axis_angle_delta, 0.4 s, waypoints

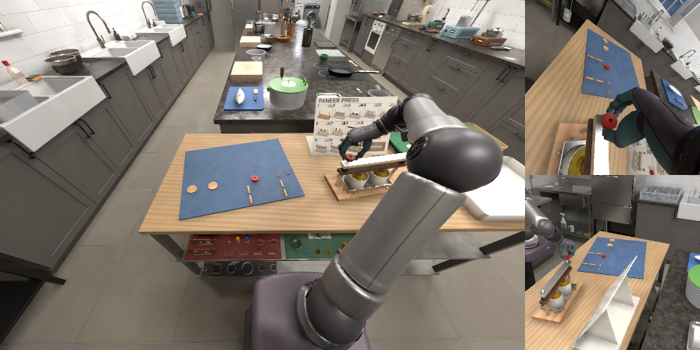R 530 -191 1053, 0 0 -100, 25 97 0, 27, tips 15 25 124, 24 67 125, 6 66 125, -10 43 56, -22 42 51. Base. Head 0 48. Camera 21 152 1511, 67 0 -74, 0 -100 0

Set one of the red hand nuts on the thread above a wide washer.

position: 0.0 -0.1 -1.1; gripper: 1.2; thumb: 0.2 1.8 -0.5; index: -0.2 -1.1 -0.3; middle: 0.0 -0.7 -0.2; ring: 0.0 -0.1 0.0; little: 0.0 0.0 0.0
